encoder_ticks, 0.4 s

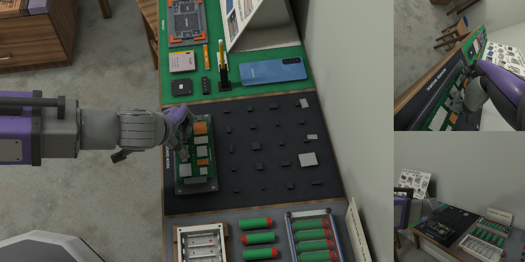R joints 8 70 40 41 -50 -118, 631 10 25, 44 -18 -88, 21 97 -10, 12, tips 17 25 104, 18 68 102, 6 36 87, -9 31 78, -19 32 70. Torso joints 699. Base. Camera 553 -608 908, 10 58 -81, 95 -30 -10
2135,2844,40,2515,1484,706,12,17,25,104,18,68,102,6,36,87,-9,31,78,-19,32,70,699,0,0,2048

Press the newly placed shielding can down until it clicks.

2133,2857,34,2495,1475,716,16,17,25,104,17,74,108,6,36,87,-9,31,77,-18,32,70,698,0,0,2048
